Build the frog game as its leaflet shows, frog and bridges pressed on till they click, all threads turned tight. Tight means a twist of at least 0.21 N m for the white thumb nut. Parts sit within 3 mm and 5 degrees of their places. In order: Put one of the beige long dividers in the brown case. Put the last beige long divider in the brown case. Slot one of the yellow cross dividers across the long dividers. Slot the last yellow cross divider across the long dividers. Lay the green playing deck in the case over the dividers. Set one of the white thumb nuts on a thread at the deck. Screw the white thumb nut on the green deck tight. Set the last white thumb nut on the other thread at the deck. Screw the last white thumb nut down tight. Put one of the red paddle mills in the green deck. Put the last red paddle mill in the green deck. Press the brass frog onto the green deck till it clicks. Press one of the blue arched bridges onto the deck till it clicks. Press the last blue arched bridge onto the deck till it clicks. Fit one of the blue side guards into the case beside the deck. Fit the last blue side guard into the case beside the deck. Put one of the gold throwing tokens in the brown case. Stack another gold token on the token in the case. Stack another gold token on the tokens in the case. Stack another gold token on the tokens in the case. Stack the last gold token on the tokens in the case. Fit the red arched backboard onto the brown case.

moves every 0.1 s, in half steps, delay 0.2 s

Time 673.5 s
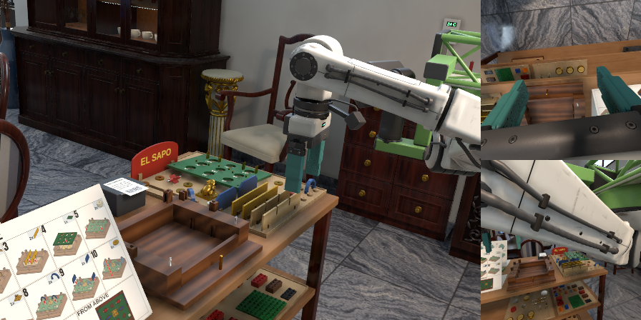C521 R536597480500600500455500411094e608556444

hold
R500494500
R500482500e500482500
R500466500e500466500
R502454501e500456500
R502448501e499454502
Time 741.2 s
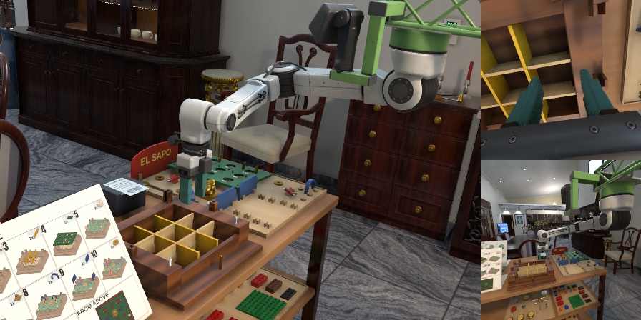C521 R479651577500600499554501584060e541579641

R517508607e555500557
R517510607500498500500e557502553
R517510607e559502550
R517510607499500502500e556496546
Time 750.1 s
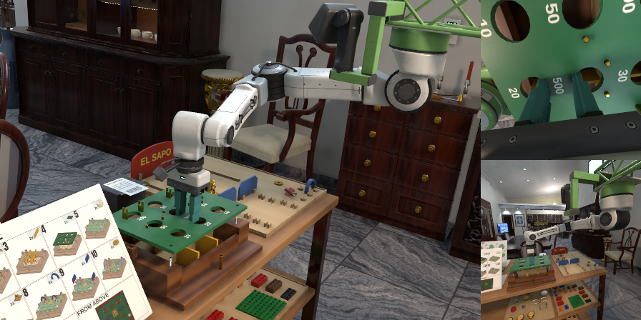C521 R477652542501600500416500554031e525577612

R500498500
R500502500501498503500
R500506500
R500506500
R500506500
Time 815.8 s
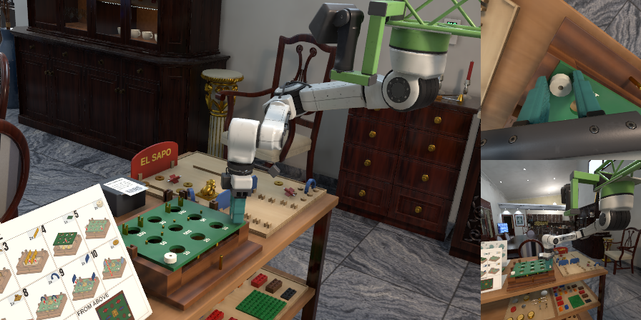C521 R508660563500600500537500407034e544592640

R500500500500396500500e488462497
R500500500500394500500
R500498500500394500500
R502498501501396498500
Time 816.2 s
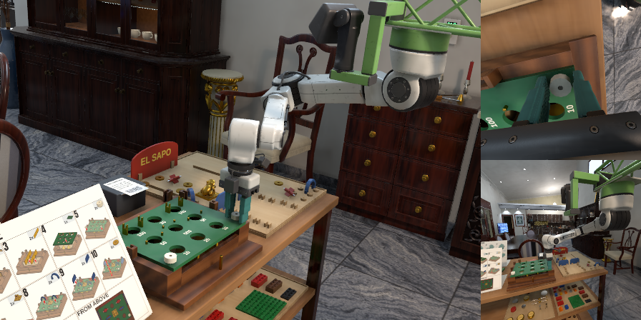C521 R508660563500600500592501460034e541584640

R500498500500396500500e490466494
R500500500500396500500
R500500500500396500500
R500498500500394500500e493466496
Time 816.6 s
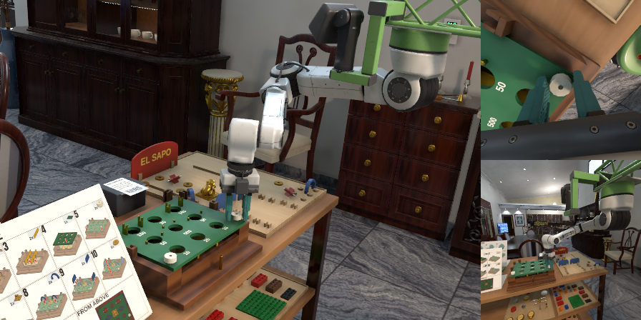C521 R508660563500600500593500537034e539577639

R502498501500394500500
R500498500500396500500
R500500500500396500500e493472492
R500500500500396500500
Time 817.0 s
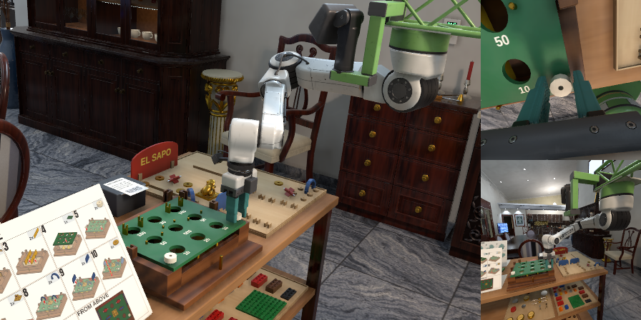C521 R508659563500600500540500592034e538571638

R500498500500396500500
R502500501498396499500e494470490
R500498500500394500500
R500498500500394500500
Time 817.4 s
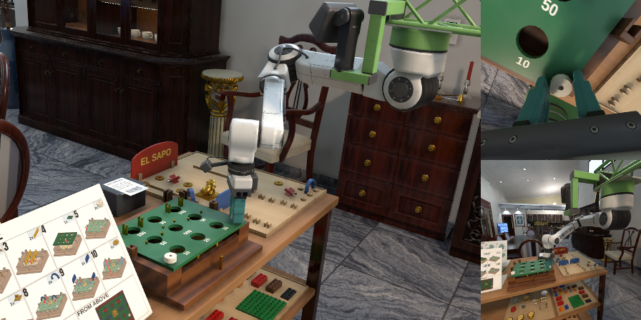C521 R508660563500600500464500593034e536565636

R501500498500402500500
R500500500500440500500
R500498500500478500500
hold
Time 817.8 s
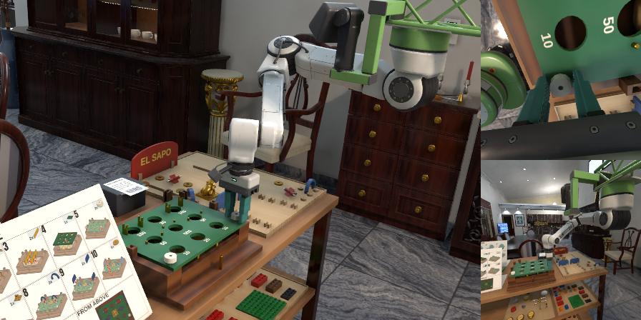C521 R508660563500600500411500545034e535561634

hold
R500500500500502500485
hold
hold
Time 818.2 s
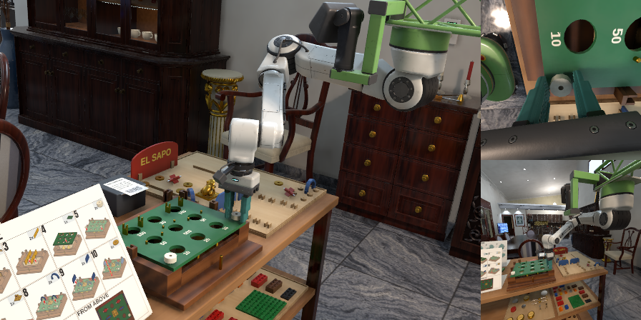C521 R508659563500600500409500541034e535561634

hold
hold
hold
R500500500500506500500
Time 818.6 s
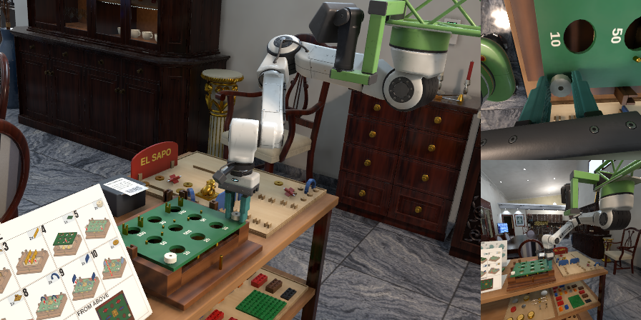C521 R508659563500600500409500542027e535561634

R500500500500542500492e502508504
R500500500500582500500
R502500501500602500500e506522510
R500500500500606500500
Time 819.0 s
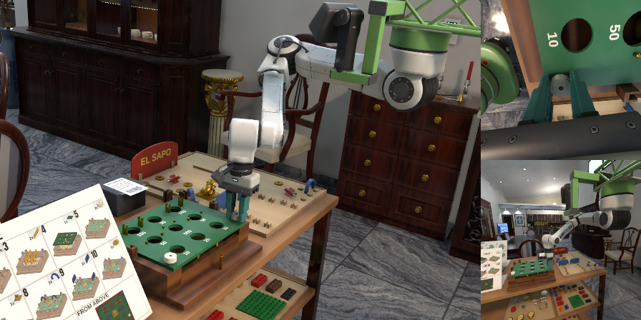C521 R508659563500600500420500560026e536563635

R500500500500606500500
R500500500500604500500e505522507
R500500500500604500500
R500498500500604500500
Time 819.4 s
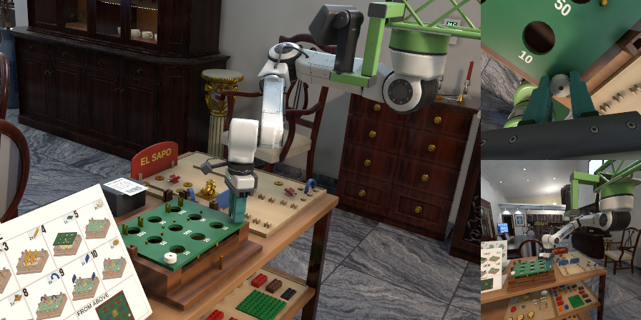C521 R508659563500600500486500599026e537568637

R501498498500606500500e506528506
R501498498500606500500
R501498498500604500500e508526509
R500498500500604500500
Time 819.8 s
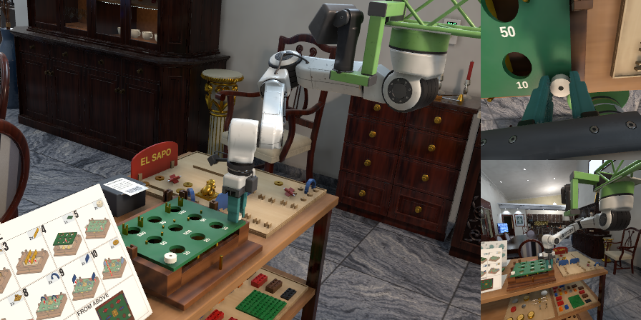C521 R508659563500600500560500580026e539574639

R500500500500604500500
R500498500500606500504e509530505
R500498500500606500500
R500498500500604500500e510530503
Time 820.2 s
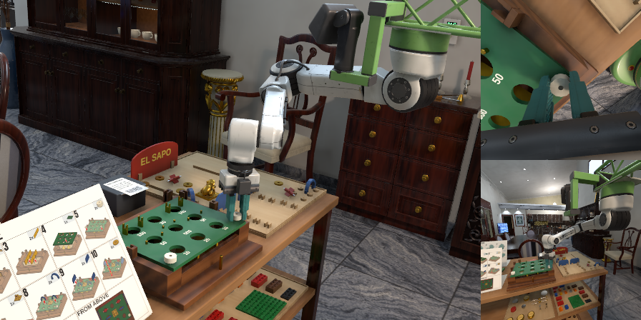C521 R508659563500600500599500514025e541581640

R500498500500604500500
R500498500500606500500e509532501
R500498500500606500500
R501498498500604500500
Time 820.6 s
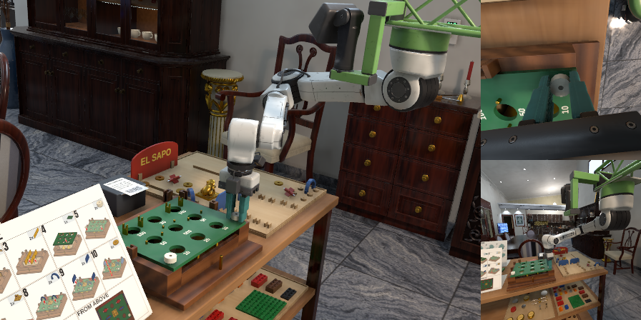C521 R508660563500600500580500440025e543588640

R500498500500604500500e511534497
R500498500500604500500
R500498500500606500500
R500498500500606500500e511538493
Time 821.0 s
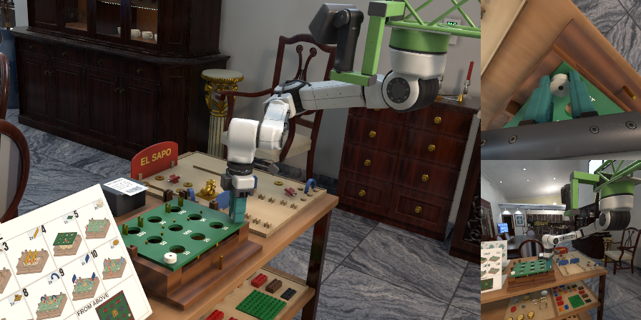C521 R508660563500600500514500401025e545596640

R501498498500604500500
R501498498500604500500e512536491
R500498500500604500500
R500498500500598500510
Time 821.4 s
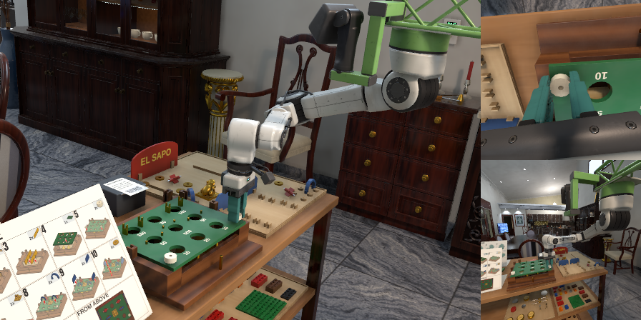C521 R508660563500600500440500420025e548605639

R500498500500562500509
R500498500500522500500
hold
hold
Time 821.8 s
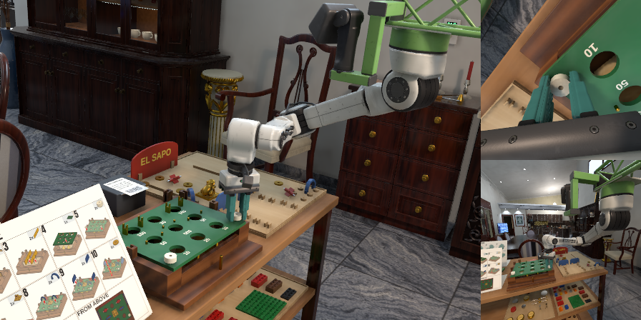C521 R508660563500600500406500465026e551611637

R501500498
R501500498500492500500
R500500500500456500500e490476506
R500500500500418500500
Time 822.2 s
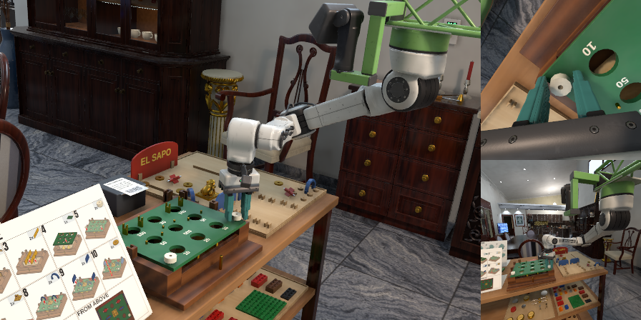C521 R508659563500600500407500465034e551611637

R502498501500400500500e483454513
R503498499500396500500
R500498500500394500500
R501500498500394500500e485458505
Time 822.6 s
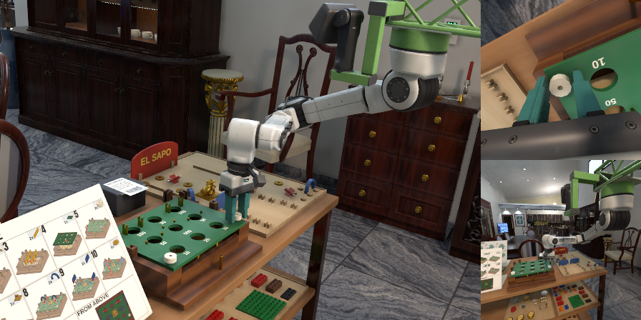C521 R508659563500600500443500418034e547602639

R500500500500396500500
R500498500500396500500
R500498500500396500500e487462502
R500500500500396500500
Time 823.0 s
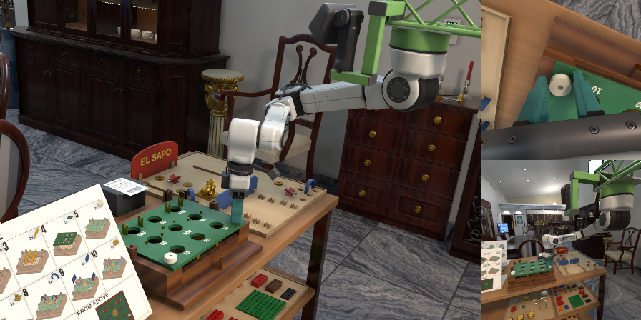C521 R508660563500600500518500402034e545594640

R500500500500396500500e488462500
R502498501501396498500
R500498500500394500500
R500500500500394500500e489462496
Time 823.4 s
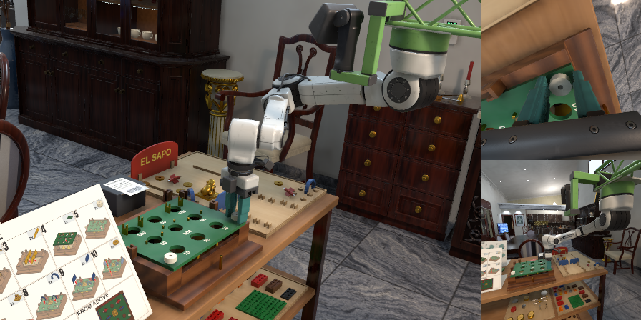C521 R508660563500600500582500443034e542586640

R502500501500396500500
R500498500500396500500
R500498500500396500500
R500498500500396500500e491466492
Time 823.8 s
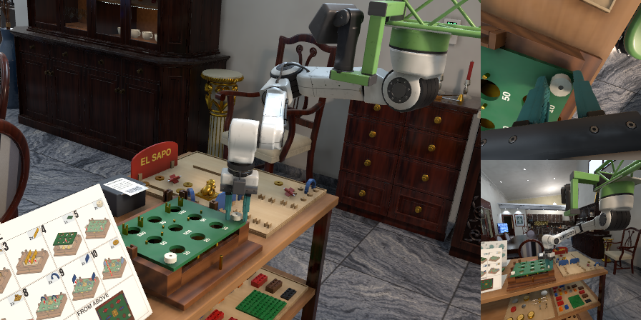C521 R508660563500600500598500518034e540579640

R501498498500394500500
R501500498500394500500
R500500500500396500500e492470491
R499498502500396500500
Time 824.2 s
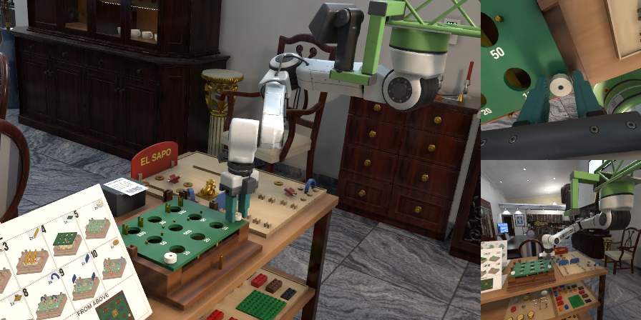C521 R508659563500600500557500582034e538572638

R500498500500396500500
R502500501500402500500
R502500501500438500500
hold
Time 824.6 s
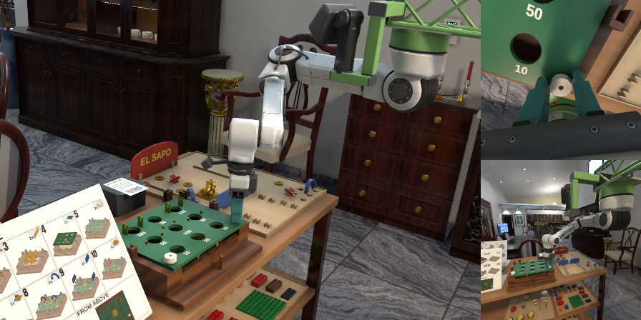C521 R508660563500600500483500599034e537567636

hold
R500498500500500500500
hold
hold
R501500498500500500485
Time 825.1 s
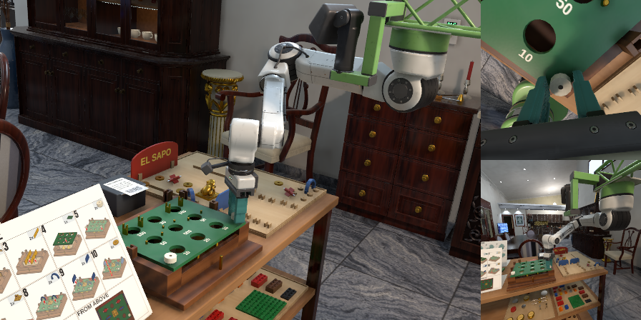C521 R508659563500600500465500594034e537566636

hold
R500500500
hold
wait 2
R500500500500508500493e498494499
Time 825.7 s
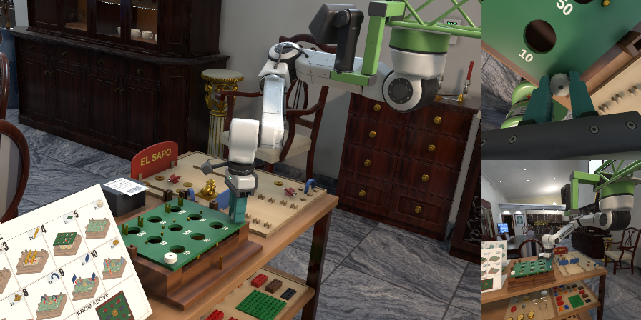C521 R508659563500600500465500594025e537566636

R500500500500544500504e501504503
R500500500500582500500
R500500500500602500500
R500500500500606500500e507528508
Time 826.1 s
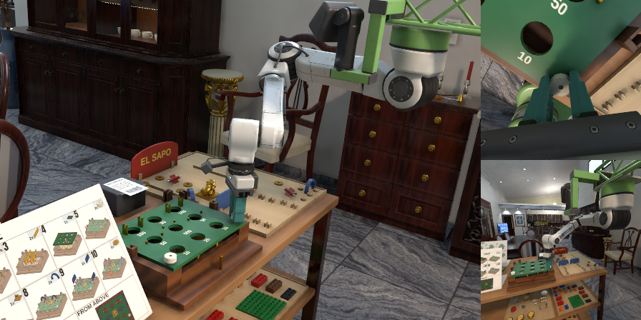C521 R508659563500600500486500599025e537568637

R500498500500604500500
R500498500500604500500e506524506
R500498500500606500500
R500498500500606500500
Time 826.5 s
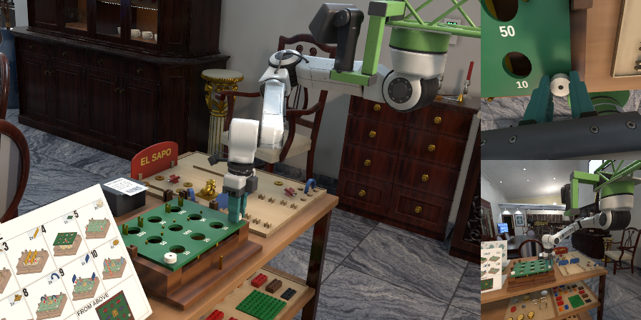C521 R508659563500600500560500580025e538574639

R500498500500604500500e507528504
R500498500500604500500
R500498500500604500500
R500498500500606500500e510530506
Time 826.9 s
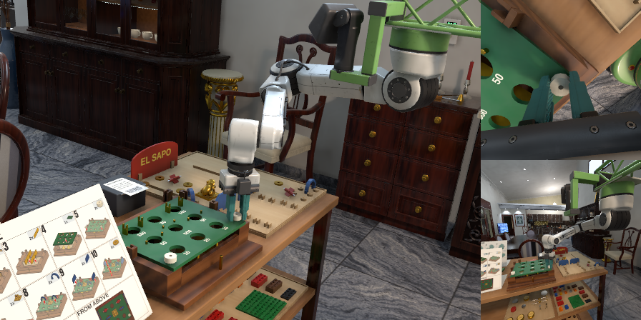C521 R508660563500600500599500514025e540581640

R500498500500606500500
R500498500500604500500
R500498500500604500500e508532498
R500498500500606500500
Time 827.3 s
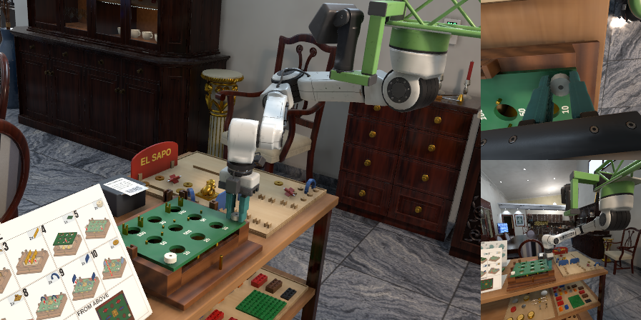C521 R508660563500600500580500440025e543588640

R500498500500606500500
R500498500500604500500e511534497
R501498498500604500500
R501498498500604500500
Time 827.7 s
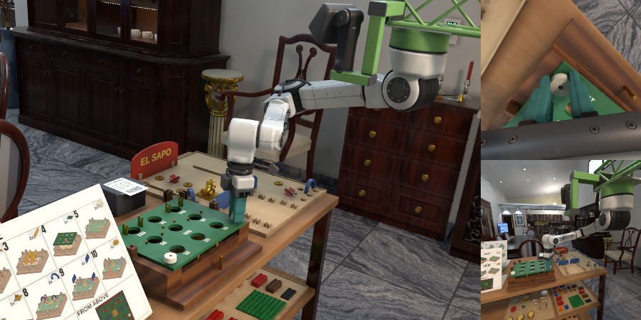C521 R508660563500600500514500401025e545596640

R501498498500604500500e513538494
R501498498500606500500
R501498498500606500500
R501498498500598500510e513536489
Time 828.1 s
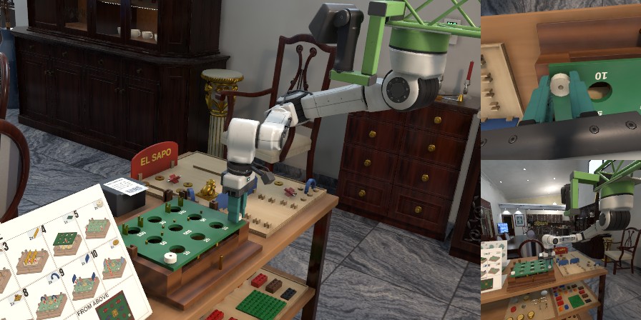C521 R508660563500600500440500420025e548605639

R501498498500560500500
R501498498500522500500
hold
hold
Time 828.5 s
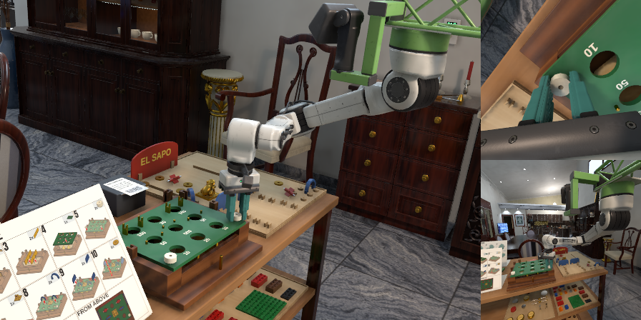C521 R508660563500600500406500465026e550610637

hold
R500500500500492500500
R500500500500456500500
R500500500500416500500e487464511
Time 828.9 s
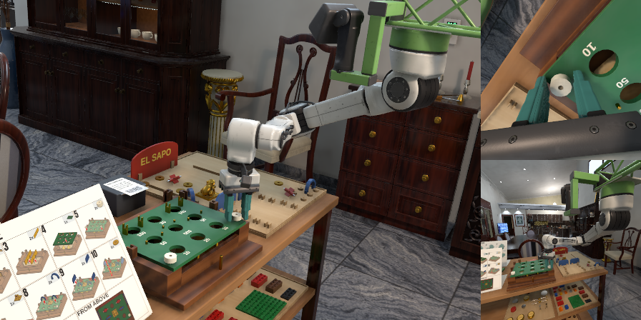C521 R508659563500600500406500465035e550610637

R502498501500398500500
R502498501500396500500
R500498500500396500500e484456507
R500500500500396500500
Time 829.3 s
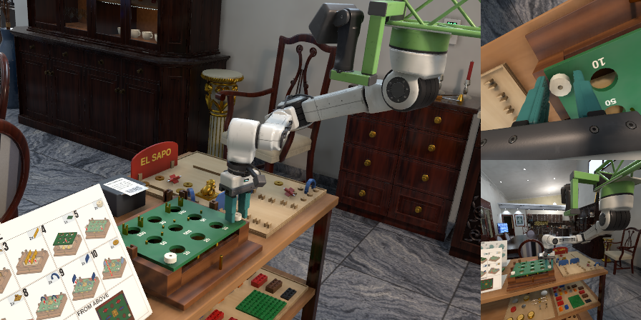C521 R508659563500600500443500418035e547602639

R500500500500394500500
R501500498500394500500e486460504
R500498500500396500500
R500498500500396500500
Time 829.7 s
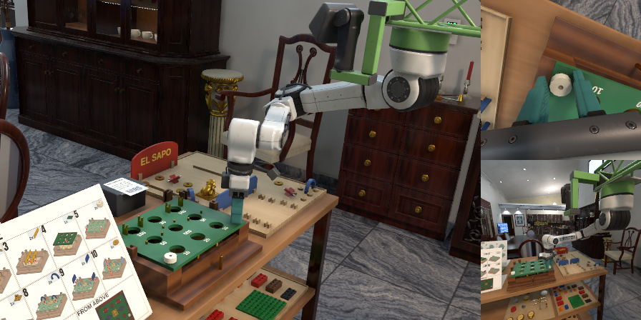C521 R508660563500600500518500402035e544593640

R500498500500396500500e488462500
R502498501500396500500
R500498500500396500500
R500500500500394500500e490466497
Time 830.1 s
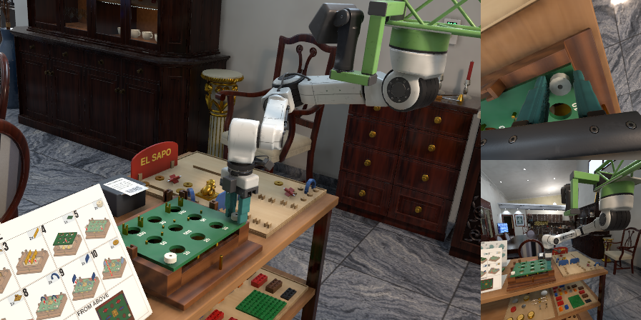C521 R508660563500600500582500443035e542585640

R500500500500394500500
R500498500500396500500
R500498500500396500500e489464491
R500498500500396500500
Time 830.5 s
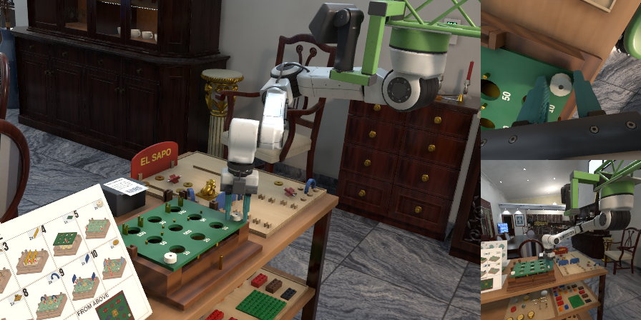C521 R508659563500600500598500518035e540579640

R500500500500396500500
R500500500500394500500
R500498500500394500500e492468491
R502498501500396500500
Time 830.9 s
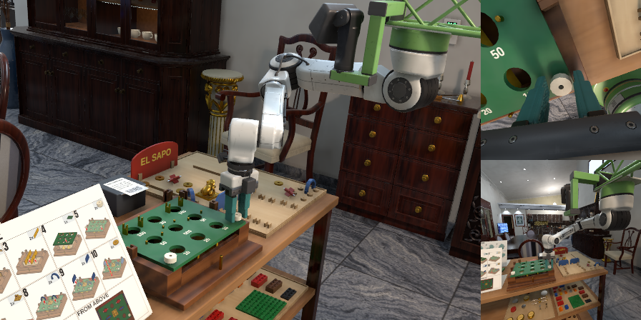C521 R508660563500600500557500582035e538572638

R503500499500396500500
R500500500500402500500e494474494
R500498500500438500500
hold
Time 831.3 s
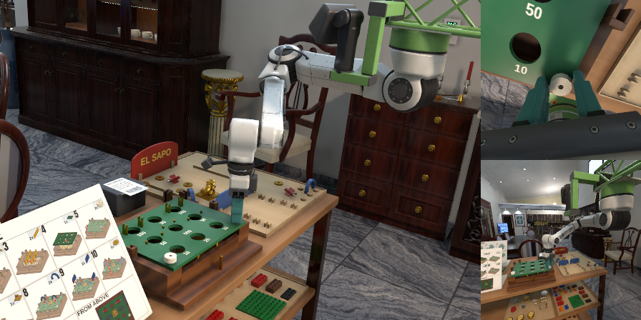C521 R508660563500600500483500598035e536566636

hold
hold
R500500500500500500484
hold
hold
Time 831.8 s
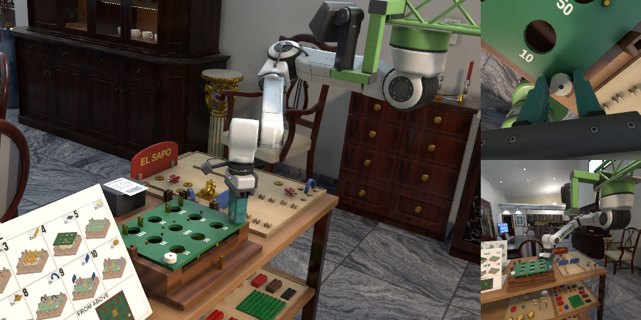C521 R508659563500600500465500594035e536565636

hold
hold
hold
R500498500500508500493
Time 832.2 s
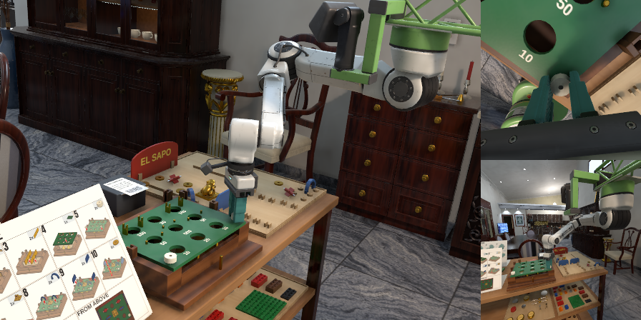C521 R508659563500600500465500594025e536565636

R500498500500544500504
R500498500500582500500e503520506
R500498500500600500500
R500498500500604500500e507528508
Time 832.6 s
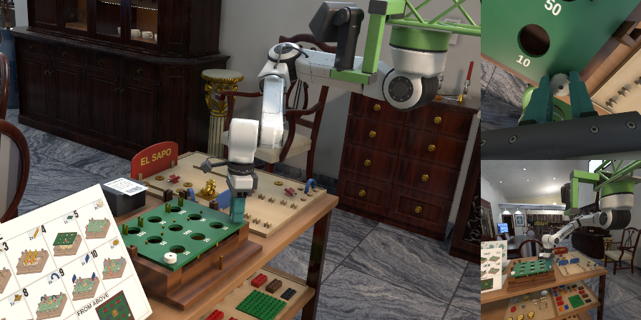C521 R508660563500600500496500600025e537568637

R500498500500606500500
R501498498500606500500e506526506
R501498498500604500500
R501498498500604500500e508526507
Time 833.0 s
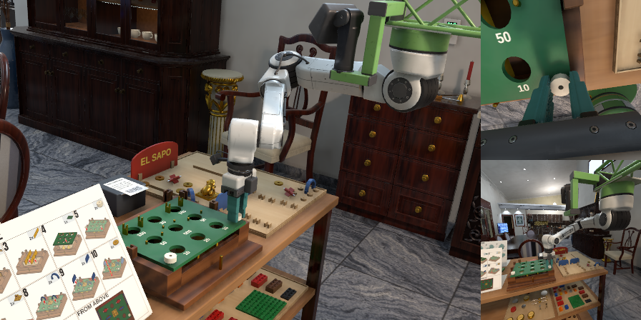C521 R508660563500600500568500573025e538574639

R500498500500604500500
R500498500500606500500
R500498500500606500500e509530505
R501498498500604500500
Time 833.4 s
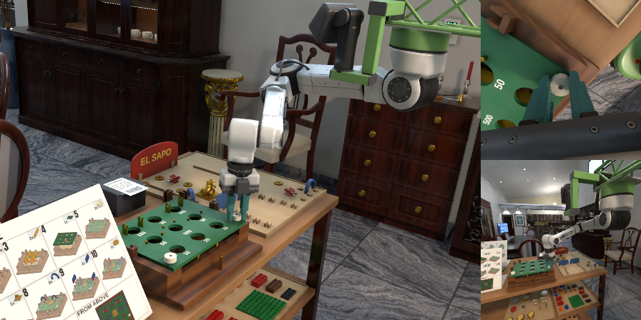C521 R508660563500600500600500504025e541581640

R501498498500604500500
R501498498500606500500e509530501
R500498500500606500500
R500498500500604500500
